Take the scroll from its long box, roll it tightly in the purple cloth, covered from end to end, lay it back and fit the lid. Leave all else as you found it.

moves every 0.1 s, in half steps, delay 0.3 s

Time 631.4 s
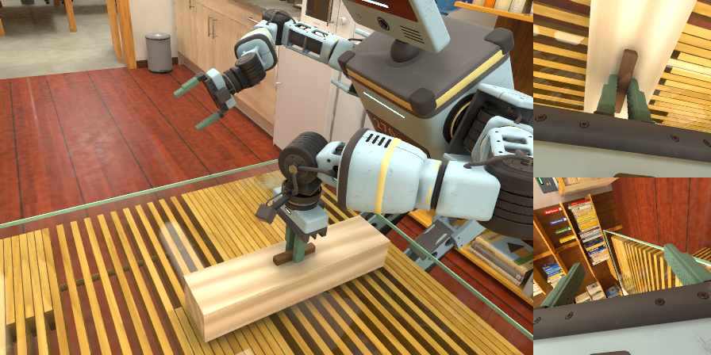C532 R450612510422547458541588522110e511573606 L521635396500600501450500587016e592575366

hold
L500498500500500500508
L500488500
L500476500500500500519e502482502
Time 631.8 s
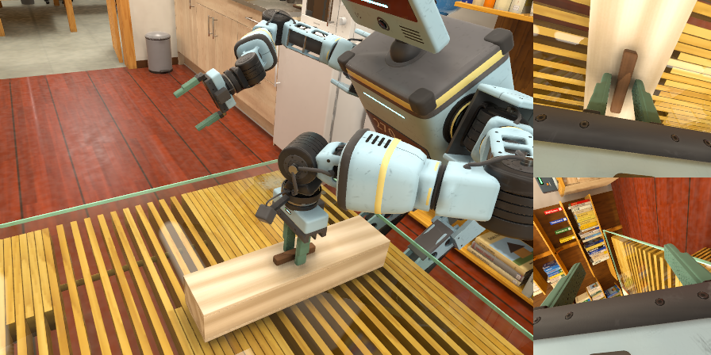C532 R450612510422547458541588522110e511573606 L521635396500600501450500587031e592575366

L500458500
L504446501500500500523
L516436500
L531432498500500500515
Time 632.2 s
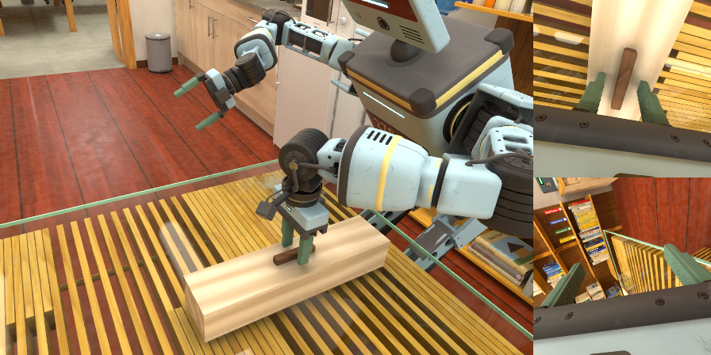C532 R450612510422547458541588522110e511572606 L521631396500600500450500587057e592572367

L549432495
L564438493500500500510
L568444493e556484488
L561450494500500498504e552484491
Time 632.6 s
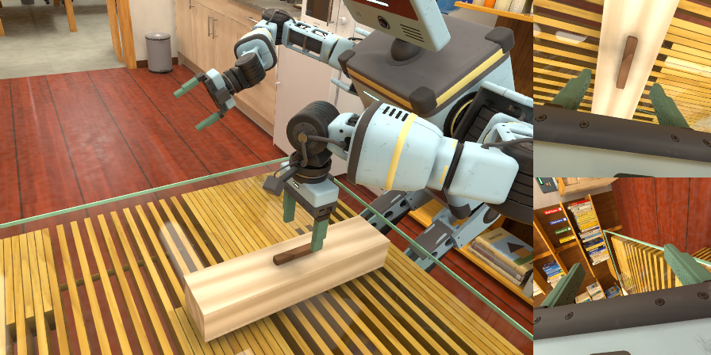C532 R450612510422547458541588522110e511573606 L525619396500600500450500587086e596569366

L547462494
L531474496
L516488498
L506496501
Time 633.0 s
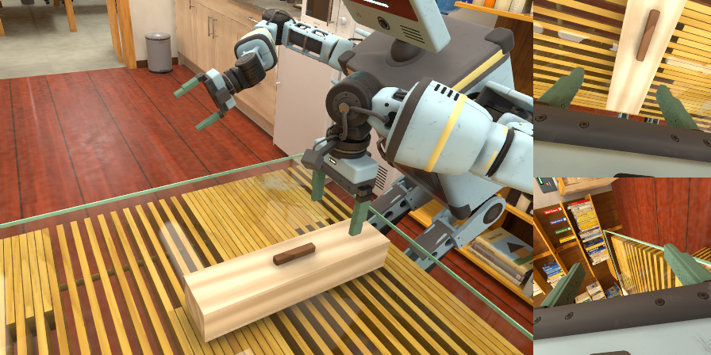C532 R450612510422547458541588522110e511573606 L540606394500600500450500587100e609565363

L500500500500500500500
hold
hold
hold
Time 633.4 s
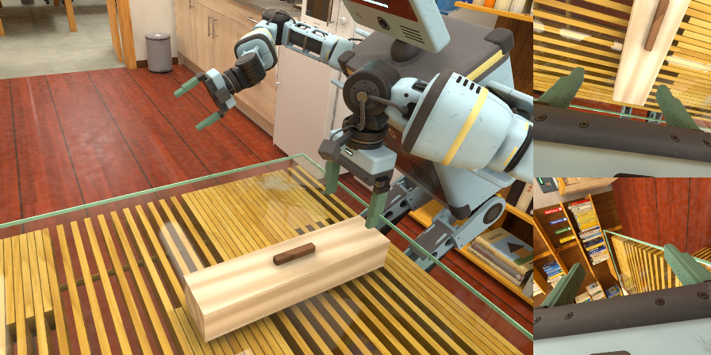C532 R450612510422547458541588522110e511573606 L543603394500600500450500587100e611565363

hold
hold
hold
hold
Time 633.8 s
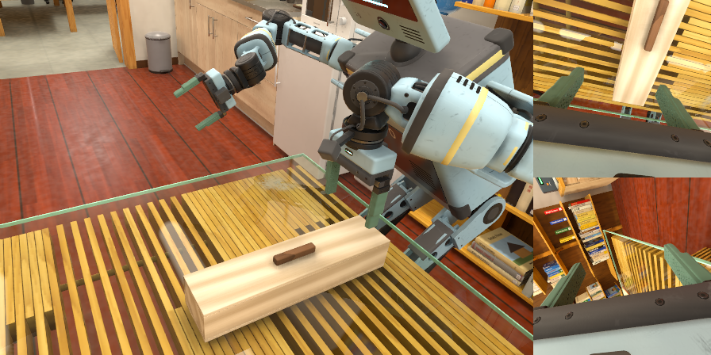C532 R450612510422547458541588522110e511573606 L543603394500600500450500587100e611565363

hold
hold
hold
hold
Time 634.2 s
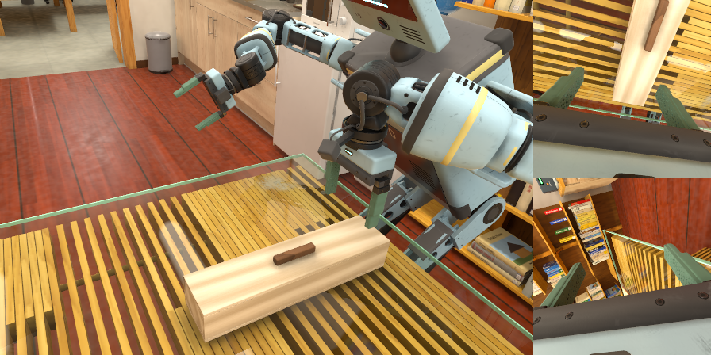C532 R450612510422547458541588522110e511573606 L543603394500600500450500587100e611565363

done
